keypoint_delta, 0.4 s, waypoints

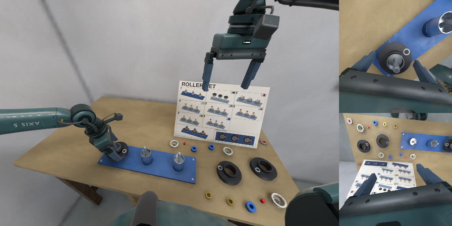R 161 136 304, 0 100 -1, -99 0 -11, 110. L -236 431 300, 19 98 10, 47 0 -88, 104. Base. Camera 492, 0 61 79, 100 0 0

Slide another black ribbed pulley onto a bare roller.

R532491497498499456499499526 L493421511479500540521500461 B500500500
